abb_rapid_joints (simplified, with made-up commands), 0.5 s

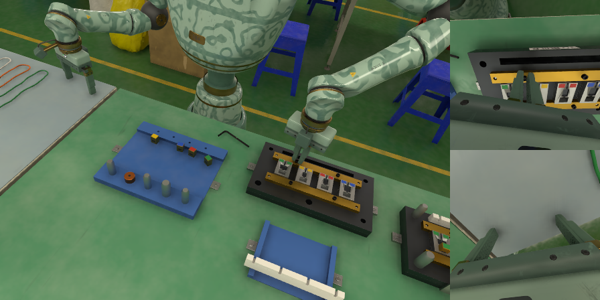R joints 6 -2 14 102 130 131 118, 359 -310 13, 0 0 -100, 0 -100 0, 110. L joints -51 77 7 126 69 -68 -119, 197 411 54, 0 0 -100, -2 100 0, 8. Torso joints 431. Base. Camera 794 529 644, -59 -35 -73, -60 80 11
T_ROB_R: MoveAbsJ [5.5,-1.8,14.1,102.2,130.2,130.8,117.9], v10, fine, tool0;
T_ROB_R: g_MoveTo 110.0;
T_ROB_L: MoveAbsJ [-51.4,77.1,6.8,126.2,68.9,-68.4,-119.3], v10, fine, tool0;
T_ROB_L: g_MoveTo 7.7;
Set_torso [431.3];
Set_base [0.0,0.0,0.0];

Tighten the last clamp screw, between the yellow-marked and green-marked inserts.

T_ROB_L: MoveAbsJ [-51.4,77.7,6.4,126.0,68.9,-67.8,-122.3], v10, fine, tool0;
T_ROB_L: g_MoveTo 22.8;
